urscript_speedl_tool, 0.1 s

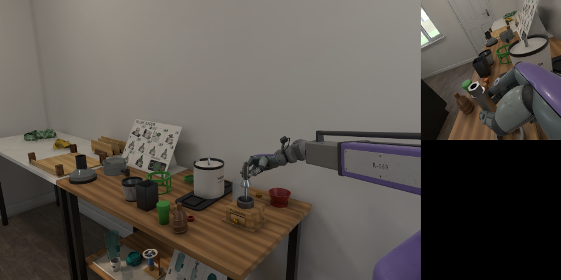R 134 396 1039, -68 47 -56, -62 3 78, 15, tips 14 31 122, 23 60 122, 5 61 123, -8 28 64, -17 31 56. Base. Camera 596, 0 25 97, 100 1 0

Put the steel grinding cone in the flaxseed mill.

speedl(in_tool([-0.122, 0.005, 0.062, 0.00, 0.00, 0.00]), a=5)
rq_move(254)
set_thumb([0.000, 0.000, 0.000])
set_index([0.000, 0.000, 0.000])
set_middle([0.000, 0.000, 0.000])
set_ring([0.000, 0.000, 0.000])
set_little([0.000, 0.000, 0.000])
set_base([0.000, 0.000, 0.00])
